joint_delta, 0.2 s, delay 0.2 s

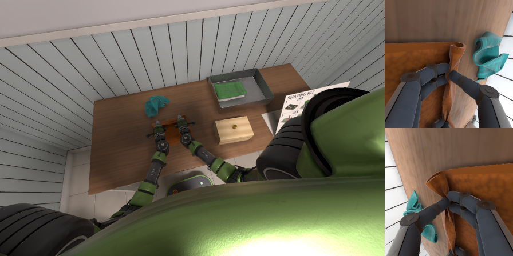R joints -28 -9 86 -98 -28 -77, 554 -78 27, 68 0 -74, -74 0 -68, 0, tips 0 -7 143, 12 7 145, -12 7 145. L joints -30 -8 85 -97 -30 -78, 554 68 27, 68 0 -74, 74 0 68, 0, tips 0 7 142, 12 -8 145, -12 -8 145. Torso joints 741. Base. Camera 91 -19 875, 41 -13 -90, -31 -95 0

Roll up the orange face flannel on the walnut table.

R499493519571503429500t500506498i500495498m500494498 L503497516570507434500t500495498i500505498m500505498 B500500500
